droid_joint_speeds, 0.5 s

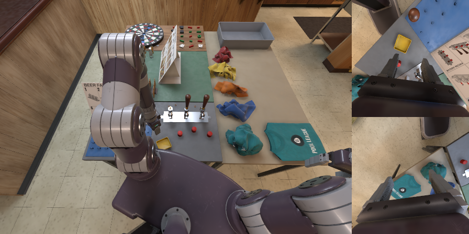R joints 43 19 7 113 0 41 -43, 324 -432 360, 0 0 -100, 0 100 0, 94. L joints 25 7 49 122 15 3 -66, 259 280 212, 1 -1 -100, 43 90 -1, 60. Torso joints 919. Base. Head 25 60. Camera 3 28 922, 45 21 -87, 42 -91 0

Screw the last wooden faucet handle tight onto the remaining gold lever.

[-0.01, 0.07, -0.13, 0.07, 0.00, -0.01, 0.01, 0.00, 0.78, -0.66, 1.02, -0.35, 0.21, -0.02, 0.36, 0.37, 0.000, 0.000, 0.000, 0.000, 0.00, 0.00]
